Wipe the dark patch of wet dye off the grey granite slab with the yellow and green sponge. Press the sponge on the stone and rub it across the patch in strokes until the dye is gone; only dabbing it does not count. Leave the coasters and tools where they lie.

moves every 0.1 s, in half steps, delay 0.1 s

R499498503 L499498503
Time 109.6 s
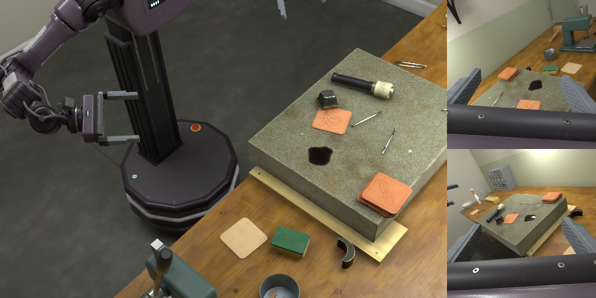C549 R428733489598515513509527404110e327745546 L535733590506514401409542500110e498752720

R499502503 L499502503
R499512503e501512497 L499514503e502514499
R499526503e501528497 L499528503e502528499
R499536503e499538498 L499538503e502538499
R501546502e500542500 L499546503e498542501
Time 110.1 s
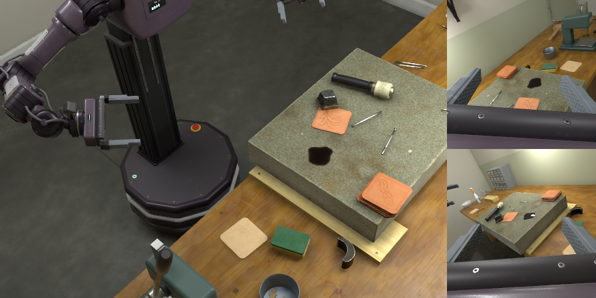C549 R428739489598515513509527404110e327750546 L535739590506514401409542500110e498757720

R499548503e500542500 L499548504e498544501
R499546503e500542500 L499546504e500544500
R499542503e500542500 L499542503e502542499
R499538503e501540497 L499540503e504540499
R499540503e501540497 L501540502e502540499
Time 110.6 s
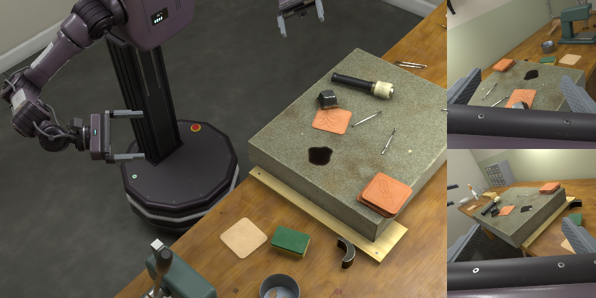C549 R428752489598515513509527404110e327762547 L535752590506514401409542500110e497769721

R499540503e502540499 L501540502e502540499
R499536503e501538497 L499536503e502538499
R499536503e499538498 L499536503e502538499
R501536504e499538498 L499538503e502538499
R501538504e499538498 L499538503e502538499
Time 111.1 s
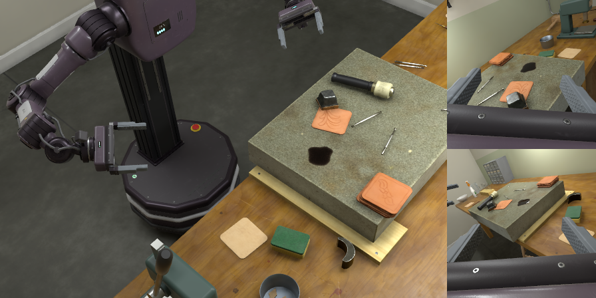C549 R428763489598514513509527404110e327773547 L535763590506514401409542500110e497780720

R499532503e501538497 L499532503e504536499
R499520503e502534495 L499522503e508532499
R499506503
R499500503
hold
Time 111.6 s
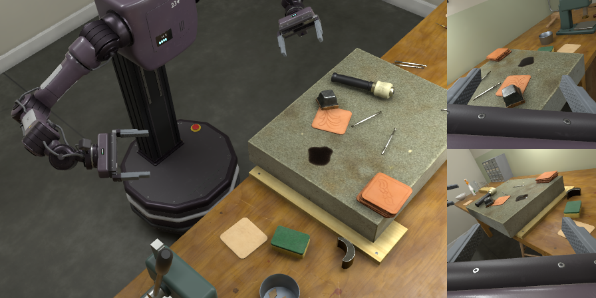C549 R428768489598514513509527404110e328780546 L535767590506514401409542500110e498786720

hold
hold
R518508496499502503500
R540518486496506506500
R562526478495510510500
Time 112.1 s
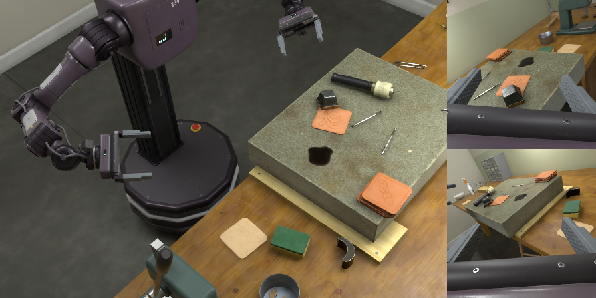C549 R432770487598517511507526404110e328779545 L535768590506514401409542500110e498786720

R576534474496512512500
R585538470494514513500
R585538470492514513500
R568530476493512511500
R551524482496510508500e513454470
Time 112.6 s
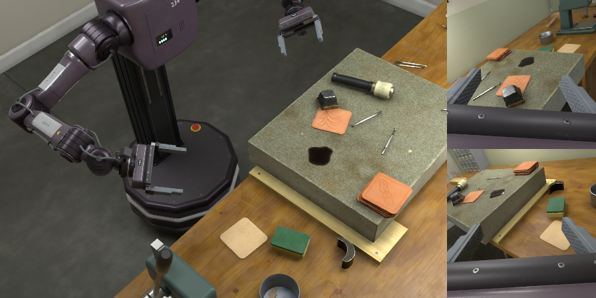C549 R454780479596529500494521402110e333770534 L535768590506514401409542500110e498786720

R543520485496508506500
R539520484496508506500
R540520482496508506500e536508475
R545520482496508508500e548544479
R550522485496508508500e556550478
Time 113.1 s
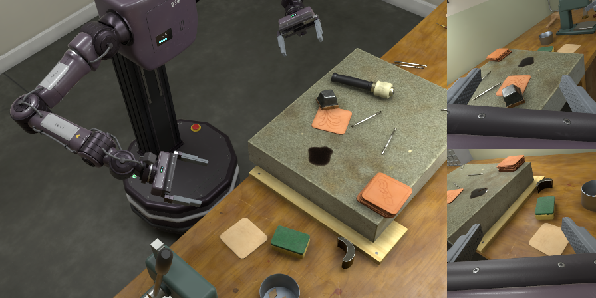C549 R466786474594534492485517403110e341767527 L535768590506514401409542500110e498786720

R555526483496510508500e564546478
R570532476495512510500e583546475
R583536471494512513500
R587540470493512515500
R585542470493514515500
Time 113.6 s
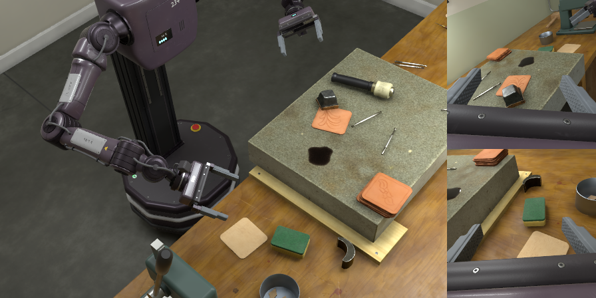C549 R486796467588544481474510404110e363778521 L535768590506514401409542500110e498786720

R581544470492514513500
R575550472494514513500
R567556473496514512500
R552556478495512510500
R531546485496508506500
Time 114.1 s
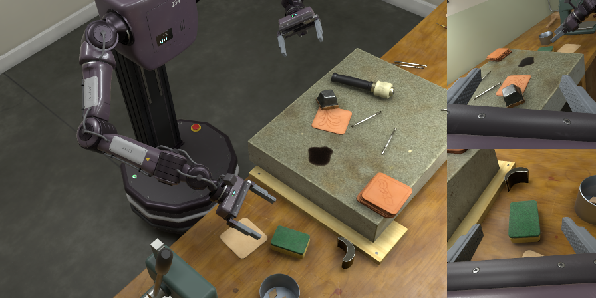C549 R507811459579553468462501407110e387781520 L536768590506514401409542500110e498786721

R512530492
R501514496
R497504499500502500500
hold
hold
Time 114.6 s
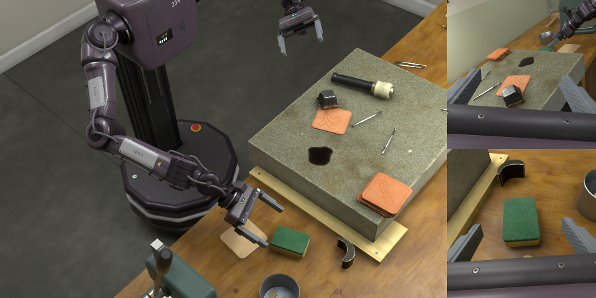C549 R508814458578553467461500408110e389782521 L535768590506514401409542500110e498786721

hold
hold
R496496501
hold
R496498501
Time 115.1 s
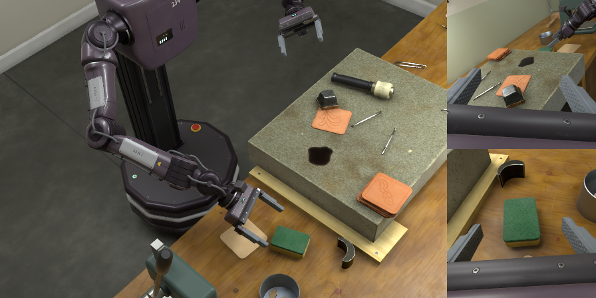C549 R508814458578553467461500408110e389782520 L535768590506514401409542500110e498786721

hold
hold
R512514498500500500491
R529532492500498500476
R545542489
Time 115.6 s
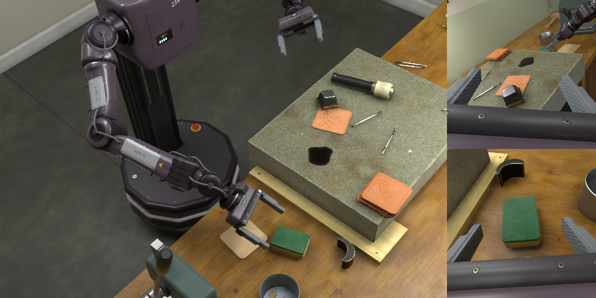C549 R511818457578553467462500408110e393782521 L535768590506514401409542500110e498786721

R549542483
R543536485
R532524489
R515512495
hold
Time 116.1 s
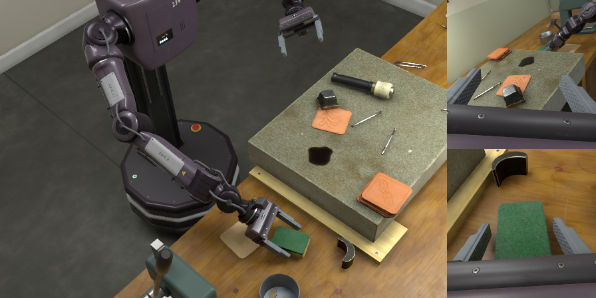C549 R522827453579553468462500407086e410778524 L536768590506514401409542500110e498786721

R496498499
R498498501500500500460
R499498503500500500460
R499498503500500500460
hold
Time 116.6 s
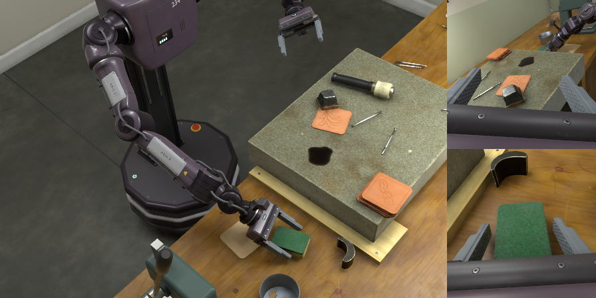C549 R522827453578553468462500408085e411778525 L536768590506514401409542500110e498787721

hold
R497496503500500500474
hold
hold
hold
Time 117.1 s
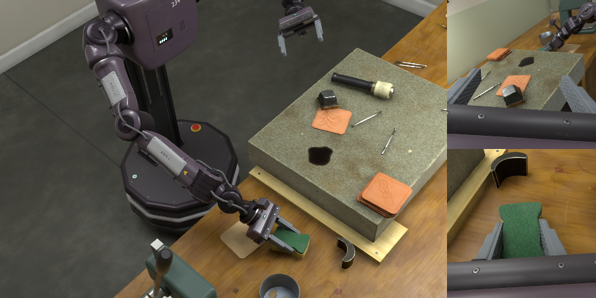C549 R522826453578553468462500408046e411778525 L535768590506514401409542500110e498786721

hold
hold
hold
R497480503
R496460506
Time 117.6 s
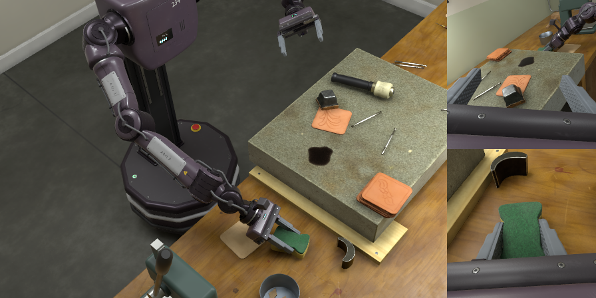C549 R522825453578553468462500408046e410777524 L536768590506514401409542500110e498786721

R493444511499500498500
R487440524
R482438540499498498500e454514491
R477436557499496498500e449518492
R474434566499496498500
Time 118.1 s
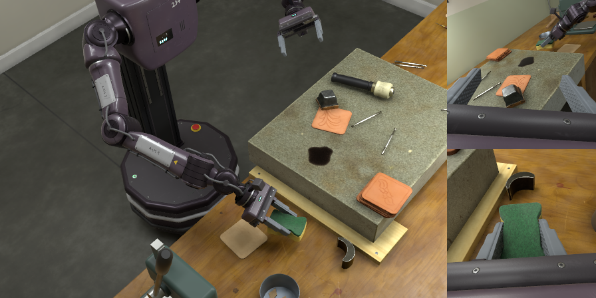C549 R519809462579552468463500407046e398780521 L535768590506514401409542500110e498787721

R473434569
R472436571499496498500
R474436571
R475442568501496497500
R476446564
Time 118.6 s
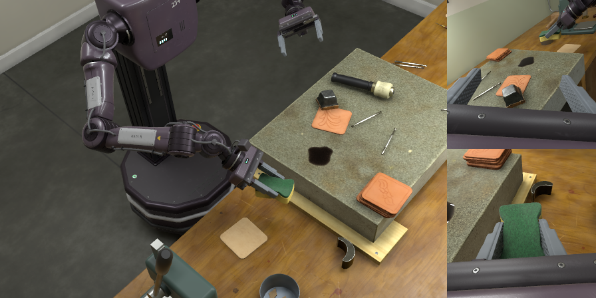C549 R512792481581550470466499406046e385780519 L535768590506514401409542500110e498787720

R481458549
R488470532499498498500
R493484517
hold
hold
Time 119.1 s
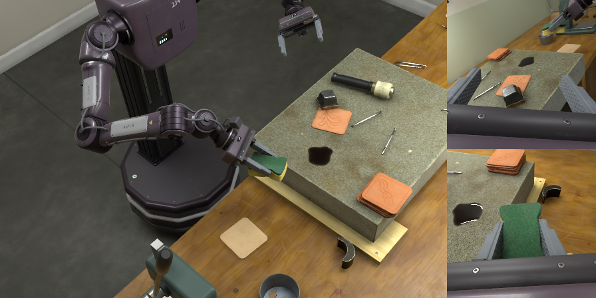C549 R509785488582550471467500406046e382780519 L536768590506514401409542500110e498787720

hold
R509502525501500502500
R520508552
R531512576
R538516591501498502500
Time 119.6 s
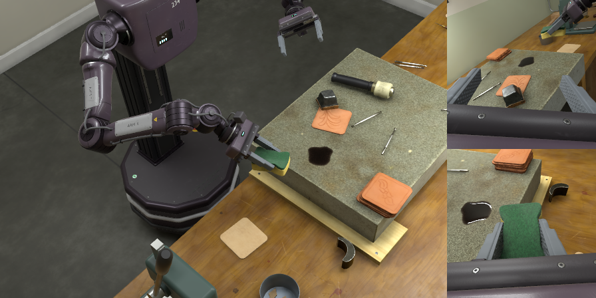C549 R513787498581551471467500406046e386781520 L535768590506514401409542500110e498787720

R541516598e549524519
R541516598501500502500
R539520594501500502500
R536522585501500502500
R528536562
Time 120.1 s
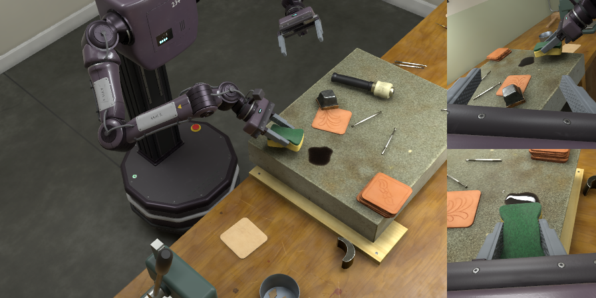C549 R525793524580553472467500406046e399787525 L536768590506514401409542500110e498787720

R523544534
R524536502
R535520479
R555512462
R571508448
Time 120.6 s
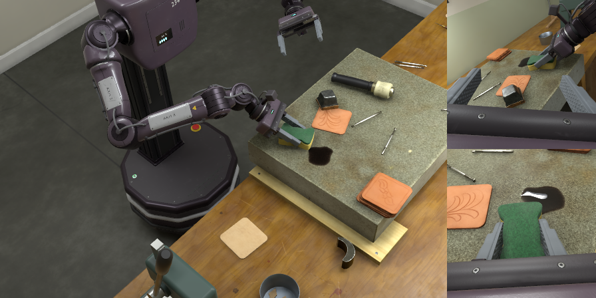C549 R535800524580552472467500406046e405787527 L535768590506514401409542500110e498787720

R575506442
R575506442
R575504442
R569504442
R545504442
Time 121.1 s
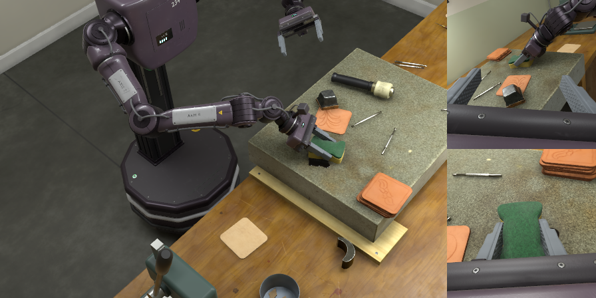C549 R556800509580553472467500405046e423777532 L536768590506514401409542500110e498787720

R515504446
R474504469e487508494
R442504499
R424506524 L496498499
R418506544 L496498501
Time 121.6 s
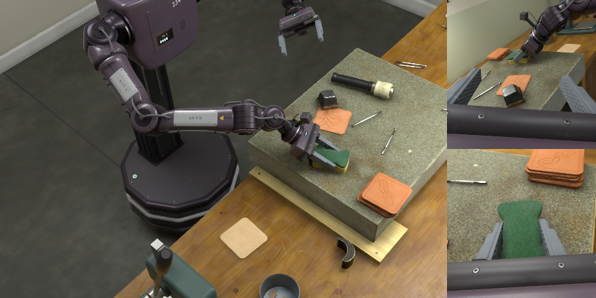C549 R549800505581552472467500406046e417779529 L536768590506514401409542501110e498786720

R417506554
R425506558
R455506560
R492506556
R530506532
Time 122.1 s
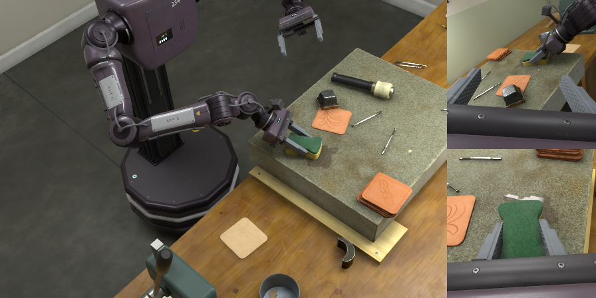C549 R536800520581552472467500406046e405785527 L535768590506514401409542500110e498787720

R556506502
R569506472
R575506453e569472522
R574504445e573466527
R567504443
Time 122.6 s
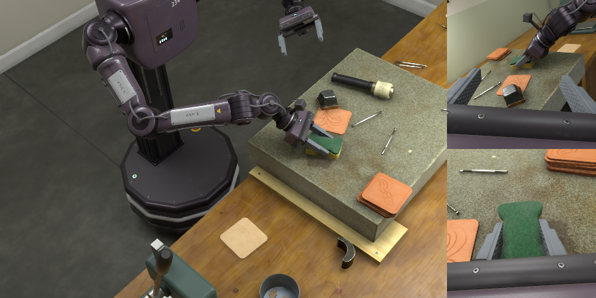C549 R555800513580553472467500405046e422779532 L536768590506514401409542500110e498787721

R538504438
R504504437
R465504453
R438504481
R422506514
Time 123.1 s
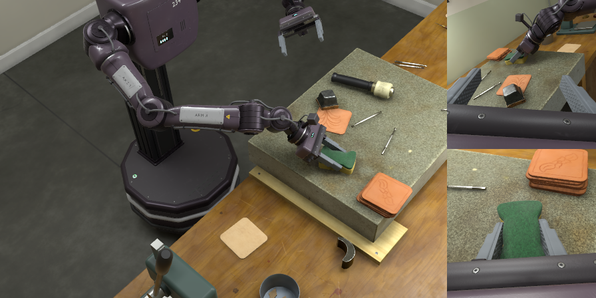C549 R554800502581552472467500405046e422776530 L536768590506514401409542500110e498787721

R417506542
R417506554
R419504554e435534491
R427500545
R435488533
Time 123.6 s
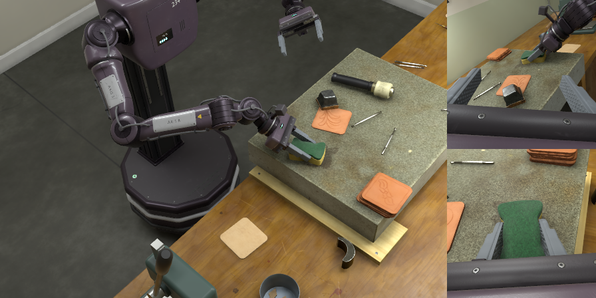C549 R534800514581552472467500406046e403785525 L536768590506514401409542500110e498787721

R448464508
R454444478
R451446445
R445462422499500498500
R442472412499500496500
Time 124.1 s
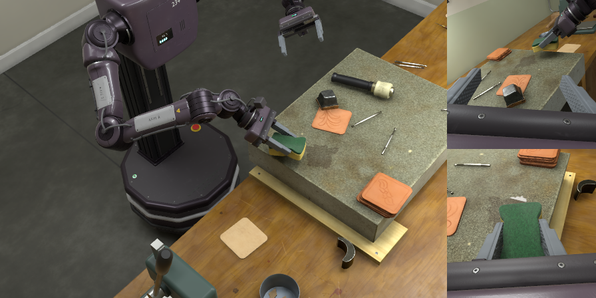C549 R519788503581552472467500406046e393781521 L536768590506514401409542500110e498786721

R443478414499500496500
R453484432
R466488451
R483492474499502498500
hold
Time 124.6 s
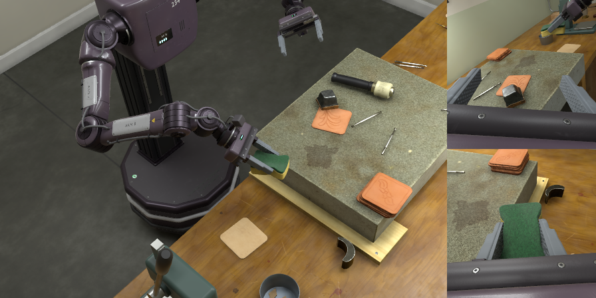C549 R510785489582550471467500406046e383778518 L536768590506514401409542500110e498786721

R498498501500500500500
R498498501
R499500498
R504512486e510510505
R509524471500502500500
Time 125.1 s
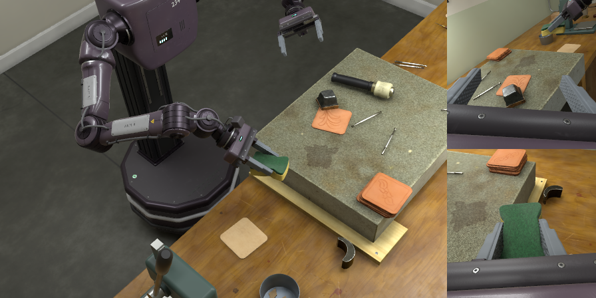C549 R510786488582550471467500406046e383779519 L536768590506514401409542500110e498786721

R514540455
R519552438501502502500
R521558431501504502500
R522558431
R522560431501502502500
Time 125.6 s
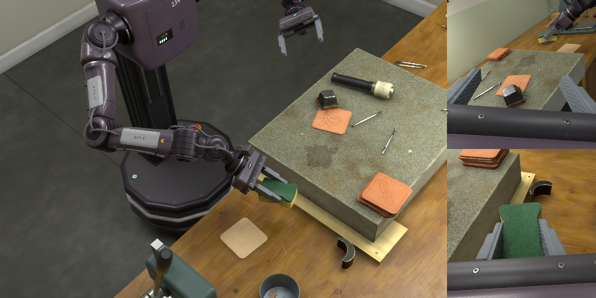C549 R516801471580551470464500407046e391780520 L536768590506514401409542500110e498786721

R521560431501504502500
R520560436
R516560443498504501500
R511556460
R505556477500502500500
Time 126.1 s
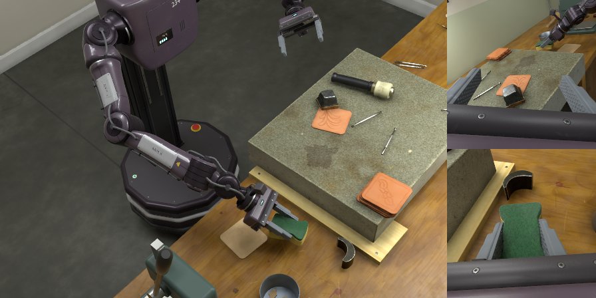C549 R522818455579553468462500407046e406777522 L536768590506514401409542500110e498786721

R500548489
R499536496500500500540
R498518501
hold
R497502503
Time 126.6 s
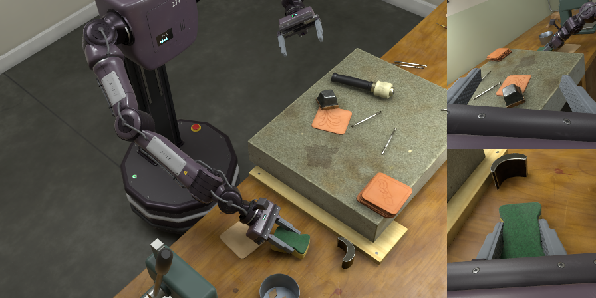C549 R522826453579553468462500407062e411777524 L536768590506514401409542500110e498786721

hold
hold
hold
hold
hold
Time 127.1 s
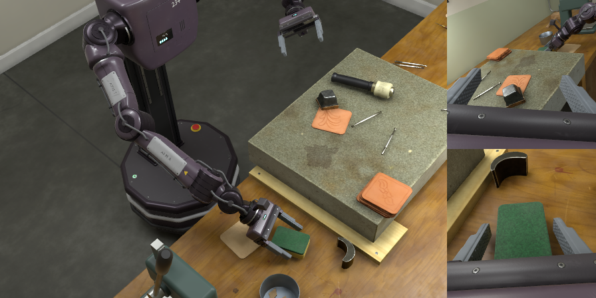C549 R522827453578553468462500408086e411777524 L536768590506514401409542500110e498786721

hold
hold
R495498504
hold
hold
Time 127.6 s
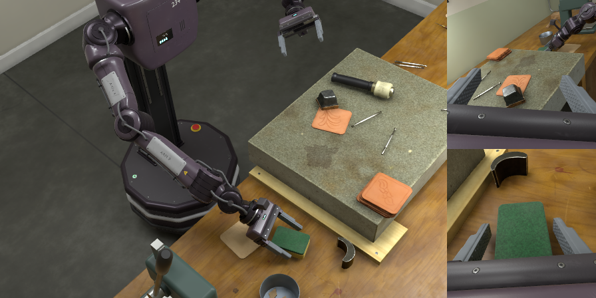C549 R522827453579553468462500407086e410778524 L536768590506514401409542500110e498786721

hold
R489480506
R481460513500502500524
R468440518500506500500
R461426522500508500500
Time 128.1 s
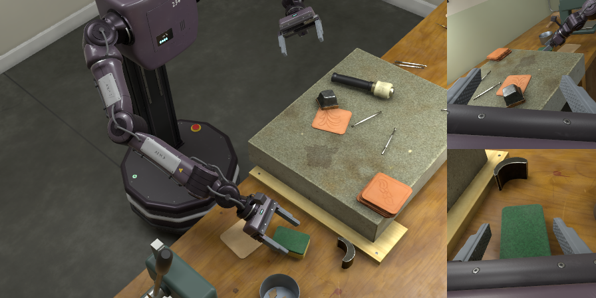C549 R519819455578553466460500408086e401779522 L536768590506514401409542500110e498786721

R454422525500514500500e439510489
R450422526500520500500
R450426526500524500500
R454430525500524500500
R464448519502518499500
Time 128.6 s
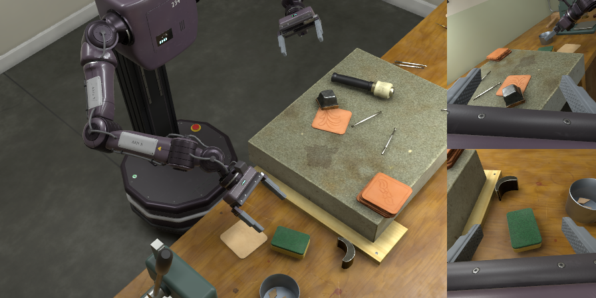C549 R506798462570553452444499417110e386780519 L536768590506514401409542500110e498787721

R474466511502512499500
R487482505500506500500
hold
hold
hold
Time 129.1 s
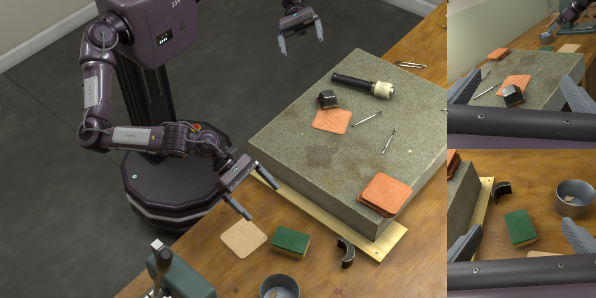C549 R502794464567553448439500421110e384780519 L536768590506514401409542500110e498787720

hold
hold
hold
hold
hold
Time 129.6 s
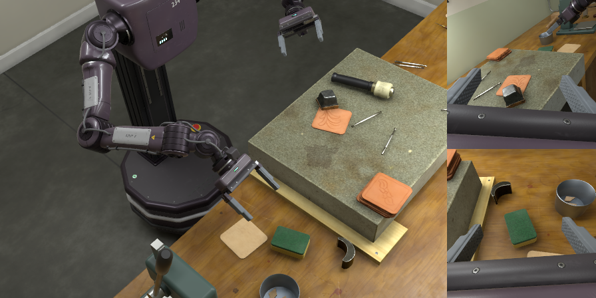C549 R502794464567553448439500421110e384780519 L536768590506514401409542500110e498787721

hold
R498500501
hold
hold
hold
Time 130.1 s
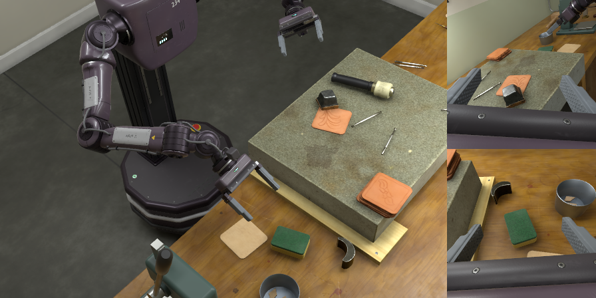C549 R502794464567553448439500421110e384780519 L536768590506514401409542500110e498787721

hold
hold
hold
hold
hold
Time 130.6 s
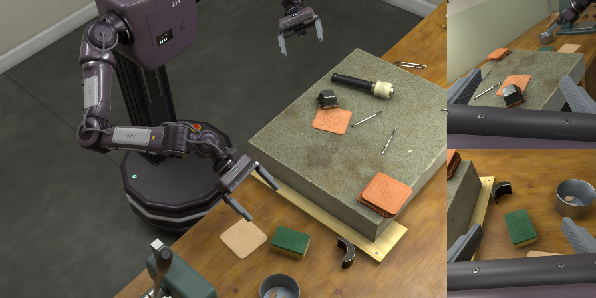C549 R502794464567553448439500421110e384780519 L536768590506514401409542500110e498787721

hold
hold
